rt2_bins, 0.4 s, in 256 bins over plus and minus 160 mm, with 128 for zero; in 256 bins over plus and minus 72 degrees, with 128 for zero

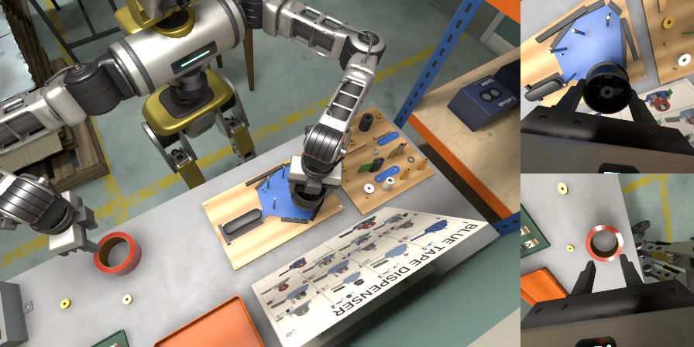R 264 -405 1005, 0 0 -100, -96 29 0, 44. L 467 57 965, -1 -2 -100, 73 68 -2, 74. Base. Camera 653 -209 1659, -38 26 -89, 61 79 -3

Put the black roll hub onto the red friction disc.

0 128 128 128 128 128 128 153 128 128 124 128 128 128 100 128 128 128
